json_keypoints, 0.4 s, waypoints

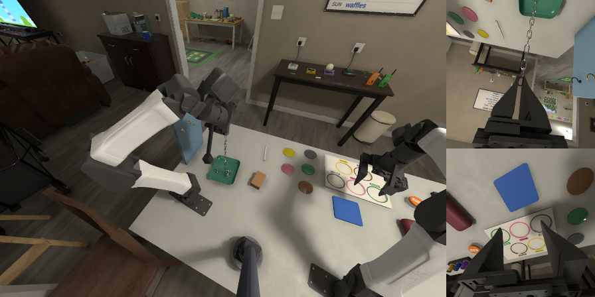R 398 -297 127, 0 -1 -100, 5 100 -1, 75. L 249 232 275, 72 -2 -69, -3 100 -5, 9. Camera -93 40 642, 56 33 -76, 51 -86 0
{"right": {"points": [397.7, -296.0, 246.9, 395.9, -344.8, 127.5, 400.7, -250.0, 126.4]}, "left": {"points": [162.7, 234.0, 357.9, 249.0, 246.5, 274.1, 249.8, 217.8, 275.6]}}

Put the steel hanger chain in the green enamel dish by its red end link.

{"right": {"points": [397.8, -296.0, 247.0, 396.0, -344.8, 127.5, 400.7, -249.9, 126.5]}, "left": {"points": [198.6, 225.2, 233.4, 252.7, 240.9, 127.0, 256.8, 221.4, 128.1]}}
